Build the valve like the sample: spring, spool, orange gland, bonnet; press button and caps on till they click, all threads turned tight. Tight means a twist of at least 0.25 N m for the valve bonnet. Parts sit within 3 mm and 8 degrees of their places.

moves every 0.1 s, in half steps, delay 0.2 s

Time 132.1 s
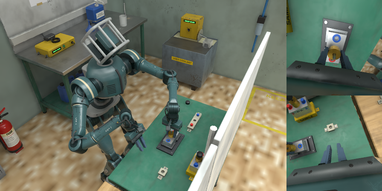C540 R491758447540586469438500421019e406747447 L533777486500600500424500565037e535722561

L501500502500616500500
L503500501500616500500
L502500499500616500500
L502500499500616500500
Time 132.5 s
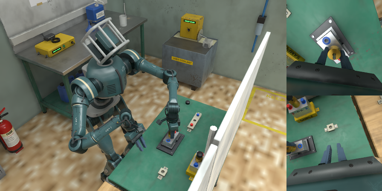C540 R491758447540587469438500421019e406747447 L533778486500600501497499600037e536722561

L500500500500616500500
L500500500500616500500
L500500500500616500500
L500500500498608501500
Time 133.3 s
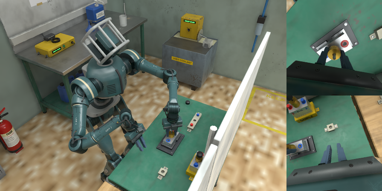C540 R491758447540586469438500421019e406747447 L533778487500600501599500516037e536721561

hold
L500498500500454500510
L500498500500408500508
L500500500500386500500
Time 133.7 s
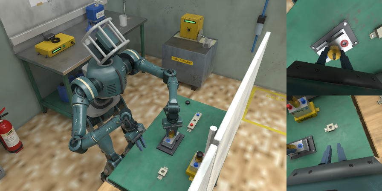C540 R491758447540587469438500421019e406747447 L533778487500600501599500517038e535721561

L500502500500384500500
L500502500500384500500
L500500500500384500500
L500500500500384500500
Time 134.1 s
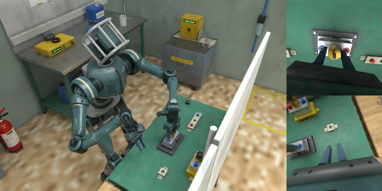C540 R491758447540586469438500421019e406747447 L533777486500600501556499583045e535721561

L500500500501384502500
L500500500501384502500
L500500500500384500500e500508500
L500500500500384500500
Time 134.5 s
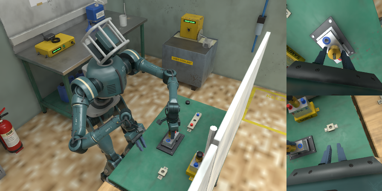C540 R491758447540586469438500421019e406747447 L533777486499600501477499597045e535721561

L501500502500384500500
L501498502500384500500
L500500500502382499500
L500500500502384499500
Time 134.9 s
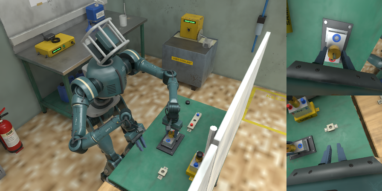C540 R491758447540587469438500421019e406747447 L533777487500600501408499540045e536722561

L499500498500384500500
L500500500500384500500
L500500500500384500500
L500500500500384500500
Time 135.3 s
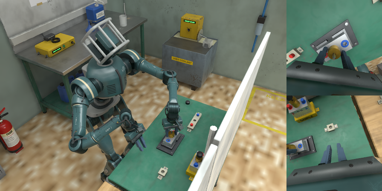C540 R491758447540586469438500421019e406747447 L533777486500600501409500459045e535723561

L500500500500384500500
L501500502501384502500
L500500500501384502500
L500500500502384499500
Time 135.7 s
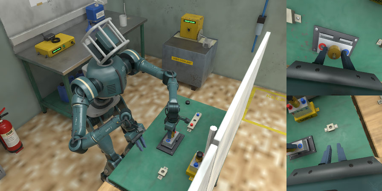C540 R491758447540586469438500421019e406747447 L533777486500600501468500405045e535724561

L500500500502384499500e496514498
L500500500500384500500
L500500500500384500500
L500500500500384500500
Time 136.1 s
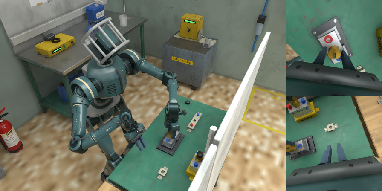C540 R491758447540586469438500421019e406747447 L533777486500600501549501413045e535726561

L499498498500392500500
L500500500500430500500
hold
hold
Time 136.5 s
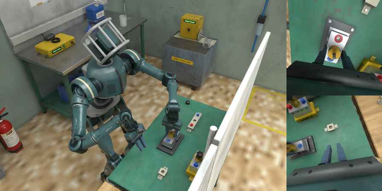C540 R491758447540586469438500421019e406747447 L533777486500600500592500462045e535727561

L500500500500500500500
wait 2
L500500500500546500460
L500500500500592500460
L500500500500614500460
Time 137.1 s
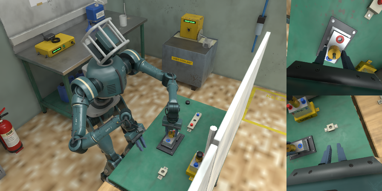C540 R491758447540586469438500421019e406747447 L533777486500600501590500457040e535727561

L500500500500616500500
L500500500500616500500
L500500500500616500500
L500500500500616500500
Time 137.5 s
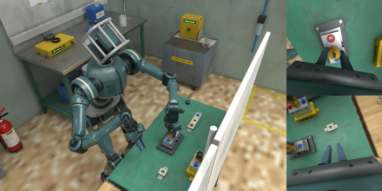C540 R491758447540587469438500421019e406747447 L533777486500600501530501405037e535725561

L498500501500616500500
L498500501498616501500
L498500501498616501500
L498500501500618500500
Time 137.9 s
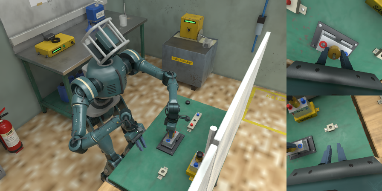C540 R491758447540587469438500421019e406747447 L533777486500600501451501413037e535724561

L498500501500618500500
L498500501498616501500
L500500500498616501500
L501500502500616500500
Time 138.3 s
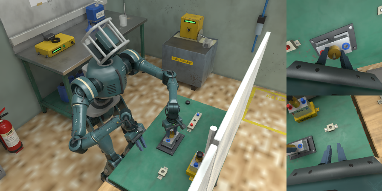C540 R491758447540587469438500421019e406747447 L533777486500600501405500468037e535723561

L500500500500616500500
L500500500500616500500
L500500500498616501500
L500500500498616501500
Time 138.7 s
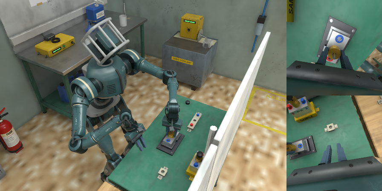C540 R491758447540586469438500421019e406747447 L533777486500600501412500548036e535722561

L500500500500616500500
L500500500500616500500
L500500500500616500500
L500500500500616500500
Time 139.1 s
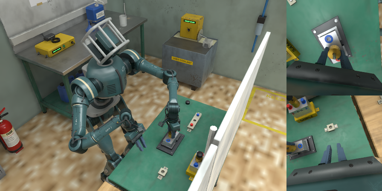C540 R491758447540586469438500421019e406747447 L533777486500600501476499597036e535722561

L500500500500616500500
L500500500500616500500
L500500500498616501500
L500500500498616501500
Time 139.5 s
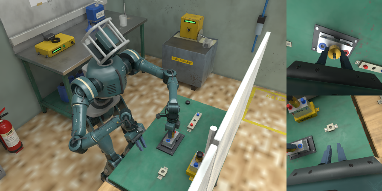C540 R491758447540587469438500421019e406747447 L533778486500600501564499577036e535721561

L500500500498608501500
L500500500498570501500
L500500500500528500500
hold
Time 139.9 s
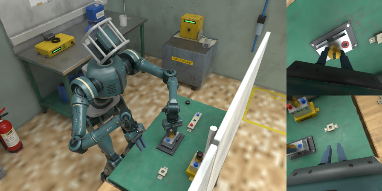C540 R491758447540586469438500421019e406747447 L533778486500600501598500518036e535721561

hold
L500500500500454500510
L500500500500408500500
L500500500501386502500
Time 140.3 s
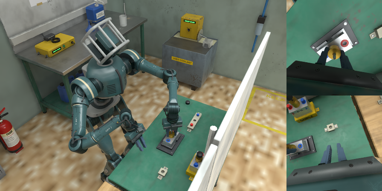C540 R491758447540586469438500421019e406747447 L533778486500600501597499526041e535721561

L500500500501386502500
L498500501500384500500
L498500501500384500500
L500500500500384500500
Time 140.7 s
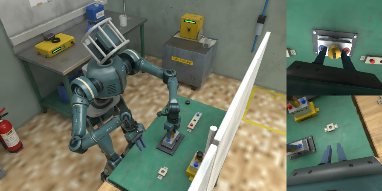C540 R491758447540587469438500421019e406747447 L533778486499600501556499583046e535721561

L502500499500384500500
L500500500500384500500
L500498500500386500500
L501498502500386500500
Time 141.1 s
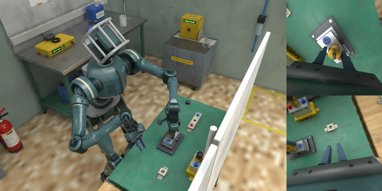C540 R491758447540586469438500421019e406747447 L533778486500600501466499594046e535721561

L500500500500384500500
L500500500500384500500e499510498
L500500500501384502500
L500500500501384502500
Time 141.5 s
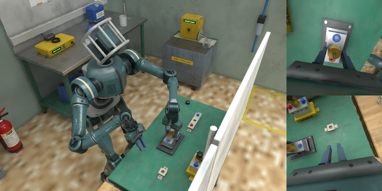C540 R491758447540586469438500421019e406747447 L533777486500600500408500540046e536722561

L500500500502384499500
L500500500502384499500
L500500500500384500500
L500500500500384500500
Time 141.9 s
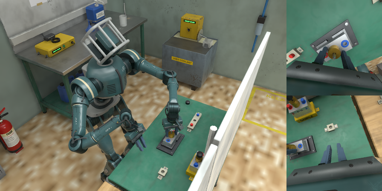C540 R491758447540586469438500421019e406747447 L533777486500600501409500459046e535723561

L500500500500384500500
L500500500500384500500
L500500500500384500500
L500500500501384502500
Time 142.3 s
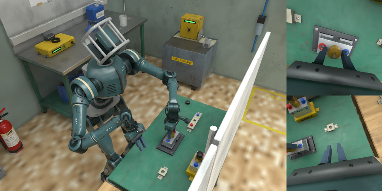C540 R491758447540587469438500421019e406747447 L533777486500600500459500409046e535724561

L500500500501384502500
L500500500502384499500
L500500500502384499500
L500500500500384500500
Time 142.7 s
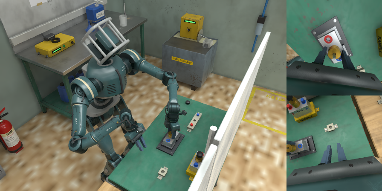C540 R491758447540586469438500421019e406747447 L533777486500600501539501408046e535725561

L500500500500392500500
L500500500500430500500
hold
L500500500500496500500
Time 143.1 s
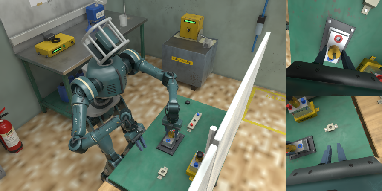C540 R491758447540586469438500421019e406747447 L533777486500600501594500465046e535726561

hold
hold
L500500500500546500460
L500500500500592500460
L500500500500614500460
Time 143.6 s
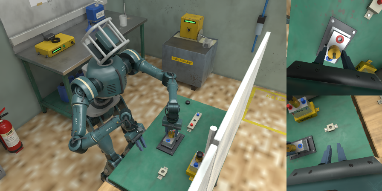C540 R491758447540586469438500421019e406747447 L533777486500600501593500464046e535726561

L500500500500616500490
L500500500500616500490
L500500500500616500490
L500500500500616500500
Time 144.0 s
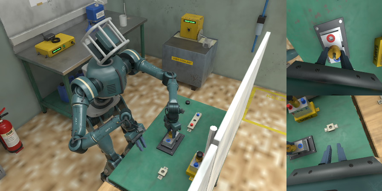C540 R491758447540586469438500421019e406747447 L533777486500600501530501405037e535725561

L500500500500616500500
L500500500498616501500
L500500500498616501500
L500500500498616501500
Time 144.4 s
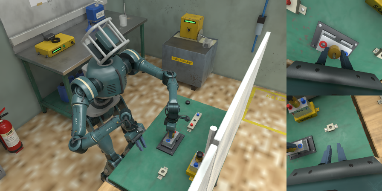C540 R491758447540586469438500421019e406747447 L533777486500600501459501409037e535724561

L500500500498616501500
L500500500498616501500
L500500500498616501500
L500500500498616501500
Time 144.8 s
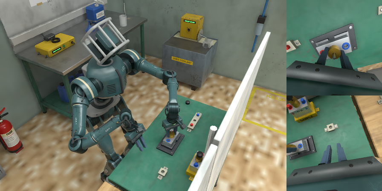C540 R491758447540586469438500421019e406747447 L533777486500600501402500478037e535722561

L500500500498616501500
L500500500500616500500
L500500500500616500500
L500500500500616500500
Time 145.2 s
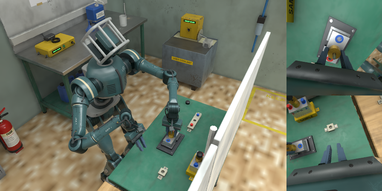C540 R491758447540586469438500421019e406747447 L533778486500600501418500557037e535722561

L500500500500616500500
L500500500500616500500
L500500500500616500500
L500500500500616500500
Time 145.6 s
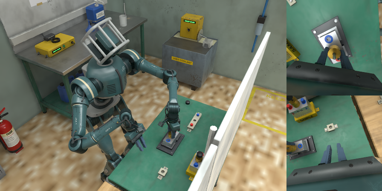C540 R491758447540586469438500421019e406747447 L533778486500600501476499597037e535721561

L500500500500616500500
L500500500500616500500
L500500500498616501500
L500500500498616501500
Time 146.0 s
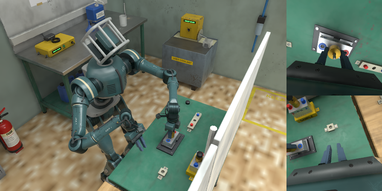C540 R491758447540586469438500421019e406747447 L533778486500600501555499583037e535721561

L500500500498608501500
L500500500498570501500
hold
L500498500500506500500
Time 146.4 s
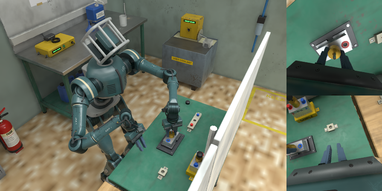C540 R491758447540586469438500421019e406747447 L533778486500600501598500521037e535720561

hold
hold
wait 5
L500496500500454500510
L500496500500408500509
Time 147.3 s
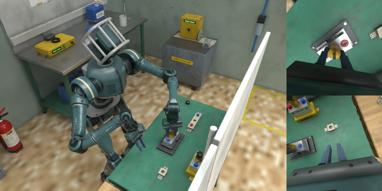C540 R491758447540587469438500421019e406747447 L533778486500600501599500515037e535720561

L500498500500386500500
L501502502501384502500
L500502500501384502500
L500500500500384500500
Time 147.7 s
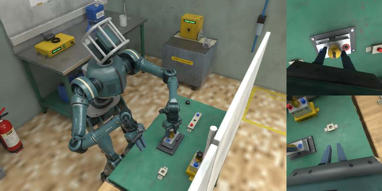C540 R491758447540586469438500421019e406747447 L533777486500600501572499569046e536720561

L498500501500384500500
L499500503500384500500e502510503
L500500500500384500500
L500500500500384500500
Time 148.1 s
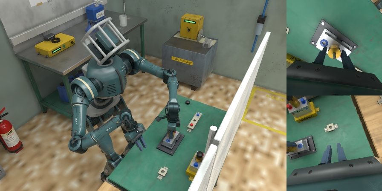C540 R491758447540586469438500421019e406747447 L533777486500600501508499600046e536721561

L500500500500384500500
L500500500501384502500
L500500500501384502500
L500500500500384500500
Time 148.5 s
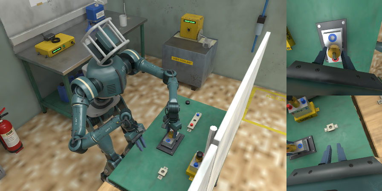C540 R491758447540586469438500421019e406747447 L533777487500600500425500566046e536722561

L500500500502384499500
L500500500502384499500
L500500500500384500500
L500500500500384500500
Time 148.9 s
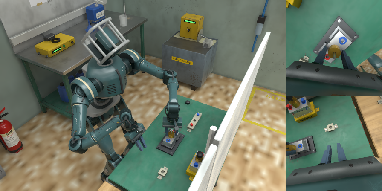C540 R491758447540586469438500421019e406747447 L533777487500600501400500499046e536723561

L500500500500384500500
L500500500500384500500
L500500500500384500500
L500498500501384502500
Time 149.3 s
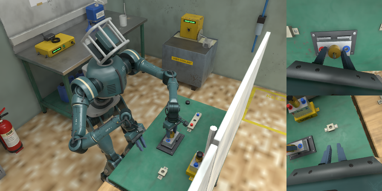C540 R491758447540586469438500421019e406747447 L533777486500600501441500419046e535724561

L500498500501384502500
L500500500502384499500
L500500500502384499500
L500500500500384500500
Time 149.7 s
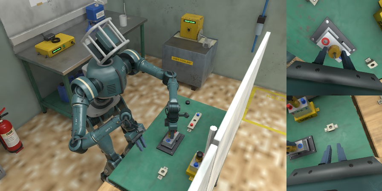C540 R491758447540586469438500421019e406747447 L533777487499600501520501402046e535724561

L500500500500384500500
L500500500500392500500
L500500500500430500500
L500500500500472500500
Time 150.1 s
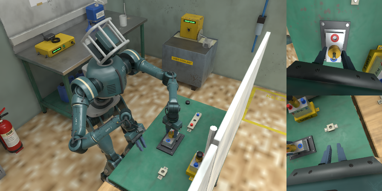C540 R491758447540586469438500421019e406747447 L533777487500600501580500439046e535725561

hold
hold
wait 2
L500502500
hold
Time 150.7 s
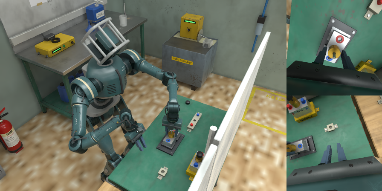C540 R491758447540586469438500421019e406747447 L533777486500600501594500467046e535725561

hold
hold
L500500500500542500460
L500500500500586500460
L500500500500606500460
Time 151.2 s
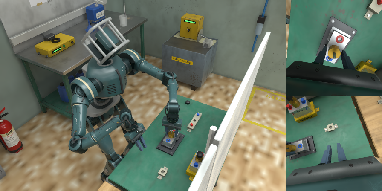C540 R491758447540586469438500421019e406747447 L533777486500600501594500465046e535725561

L500500500500608500463
L500500500500608500500
L500500500500608500500
L500500500500610500500
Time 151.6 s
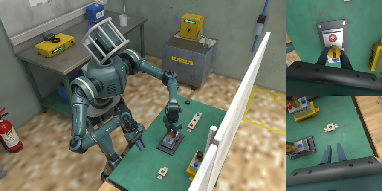C540 R491758447540587469438500421019e406747447 L533777486500600501553501415036e535724561

L498500501500610500500
L498500501500608500500
L498500501500608500500
L498500501500608500500
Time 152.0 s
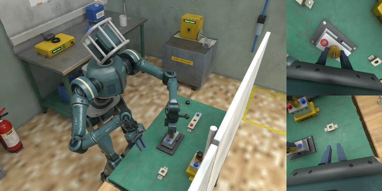C540 R491758447540587469438500421019e406747447 L533777486500600501469501405036e535723561

L498500501498610501500
L498500501498610501500
L499500503498610501500
L499500503498608501500
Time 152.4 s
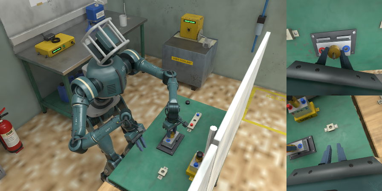C540 R491758447540587469438500421019e406747447 L533777486500600501411501454036e535722561

L501500502498608501500
L501500502500608500500
L501500502500610500500
L501500502500610500500
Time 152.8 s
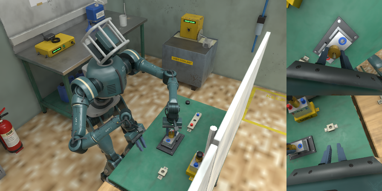C540 R491758447540587469438500421019e406747447 L533777486500600501404500529036e535722561

L501500502500612500500
L498500501500614500500
L497500499500614500500
L497500499500612500500
